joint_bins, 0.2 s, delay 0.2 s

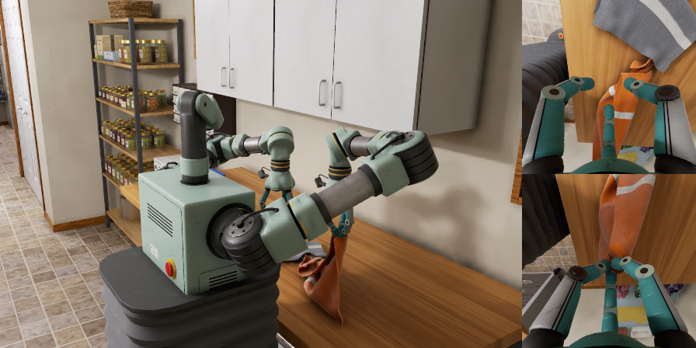R joints 120 25 -102 113 -95 98 -94, 407 -75 253, 1 -2 -100, 85 -53 2, 3, tips 0 -6 148, 10 6 148, -8 9 148. L joints 94 46 -76 121 -125 129 67, 408 201 210, 0 -1 -100, 80 59 -1, 49, tips 0 33 147, 28 -16 146, -28 -16 147. Torso joints 479. Base. Camera -441 -989 765, 53 80 -28, 84 -55 1

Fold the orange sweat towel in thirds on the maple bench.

123 123 123 100 132 135 124 45 128 128 128 128 128 128 128 128 128 127 123 129 130 128 129 146 90 128 128 128 128 128 128 128 128 128 127 128 128 128
